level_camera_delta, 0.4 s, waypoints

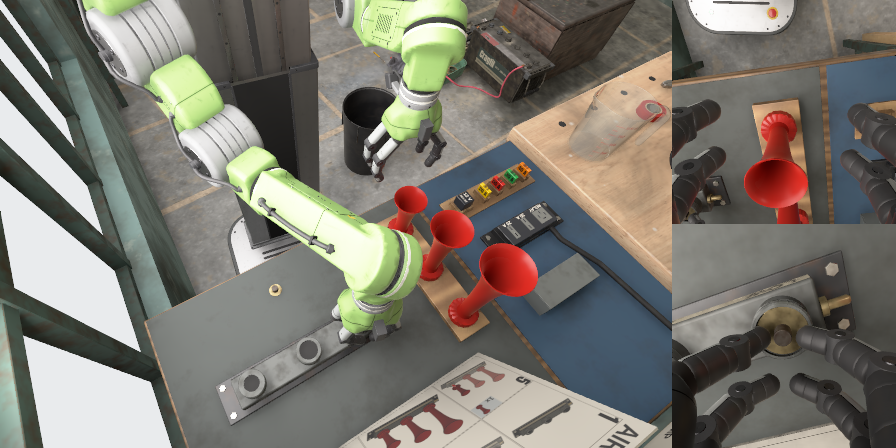R 66 657 177, 1 100 -4, 97 0 23, 16, tips 18 -16 146, 18 16 146, -18 11 144, -18 -11 144. L 135 552 458, 0 100 0, 93 0 36, 85, tips 18 50 147, 18 -50 147, -18 -50 147, -18 50 147. Base. Camera 715, 2 86 50, 100 -3 0

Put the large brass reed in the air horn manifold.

R500495500499500500506t500498500i500504501m500500500r500500500 L500500500t500501500i500500499m500500499r500500499 B500500500
